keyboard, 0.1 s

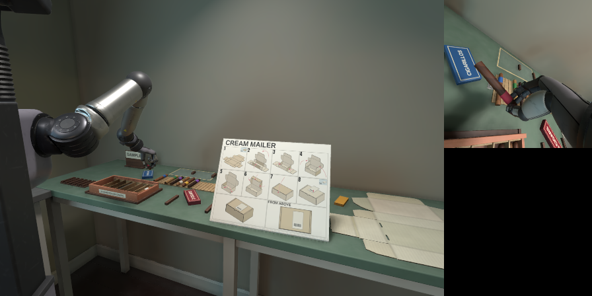R -354 317 1091, 3 100 7, 79 -6 60, 11, tips 13 27 104, 20 51 105, 5 50 105, -8 36 48. Base. Camera 411, 0 20 98, 100 -1 0

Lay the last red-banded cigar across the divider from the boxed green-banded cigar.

> a6 s1 q4 x11
